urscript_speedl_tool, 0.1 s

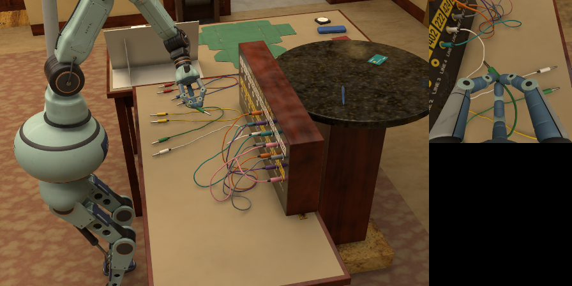R -108 948 1560, 27 68 -68, -88 46 12, 6, tips 0 -17 148, 8 1 145, -9 1 145. Base. Camera 1085, -2 58 81, 100 4 0

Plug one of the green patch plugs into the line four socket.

speedl(in_tool([-0.030, -0.098, 0.079, 1.11, -0.07, -1.19]), a=5)
rq_move(249)
set_thumb([0.000, 0.000, 0.000])
set_index([0.000, 0.000, 0.000])
set_middle([0.000, 0.000, 0.000])
set_base([0.000, 0.000, 0.00])
